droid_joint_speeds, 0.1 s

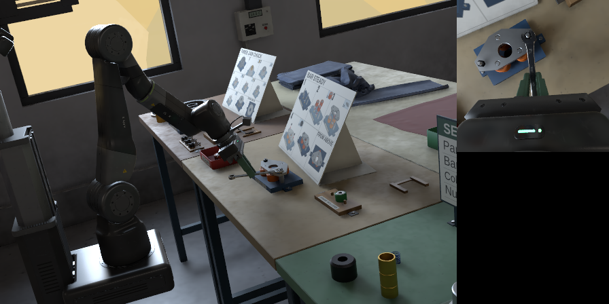R joints -23 20 117 -38 29 74, 483 51 63, 41 -15 -90, -33 -94 1, 13. Torso joints 411. Base. Camera 114 -1507 697, 18 93 -33, 95 -25 -17

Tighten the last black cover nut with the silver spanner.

[0.04, -0.06, 0.07, 0.07, -0.08, -0.26, 1.00, 0.000, 0.000, 0.000, 0.00]
